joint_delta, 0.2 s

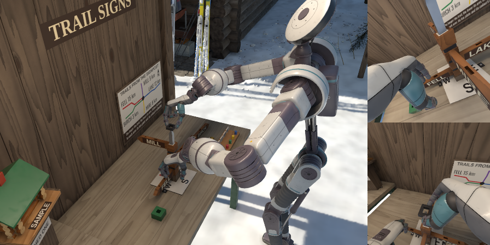R joints 75 11 -73 108 31 -80 98, 600 290 371, 0 51 -86, 100 0 0, 22, tips 22 28 153, 23 83 155, 9 56 78. L joints 69 82 -90 122 29 -46 72, 529 420 154, 1 0 -100, -100 -9 -1, 63, tips 22 -16 153, 30 -99 155, 6 -99 155. Torso joints 551. Base. Camera -112 1559 1347, 38 -74 -56, -90 -43 -3

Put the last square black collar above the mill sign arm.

R491504485495487517507485t500509498i502490498m500500501 L499500499499500501500499t500500500i500500500m500500500 B500500500
